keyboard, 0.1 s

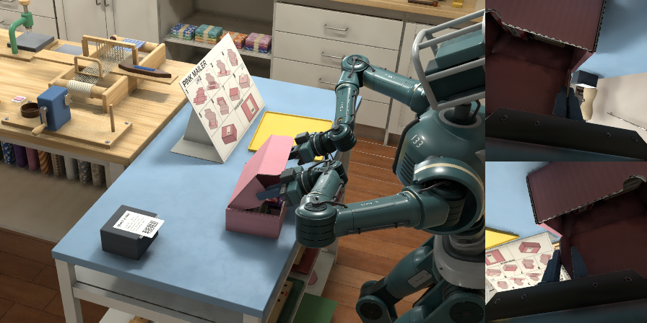R 133 1069 1628, -82 50 27, -35 -6 -94, 20. L 78 1063 1431, -85 47 21, -21 5 -98, 2. Base. Camera 1199, 1 56 83, 100 -3 0

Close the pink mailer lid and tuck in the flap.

R> d1 r2 L> x2
